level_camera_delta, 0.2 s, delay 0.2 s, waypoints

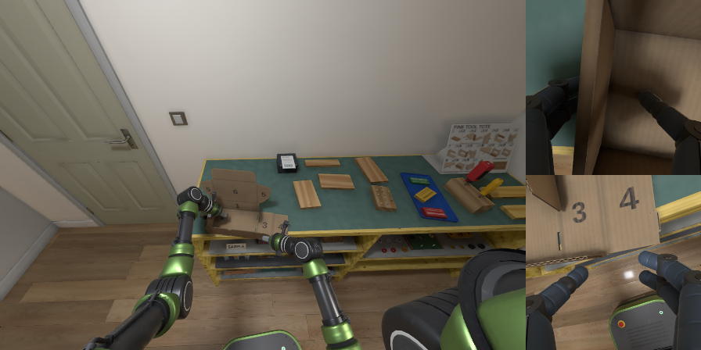R 53 788 382, -11 87 48, 97 21 -16, 54, tips 0 -36 145, 12 35 147, -12 35 146. L -239 816 519, -8 96 26, 99 11 -7, 55, tips 0 37 145, 12 -35 146, -12 -36 147. Base. Camera 840, 0 71 71, 100 0 0

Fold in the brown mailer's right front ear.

R480510560499496508501t500500500i500500500m500500500 L496520494498500505502t500501502i500500500m500500500 B500500500
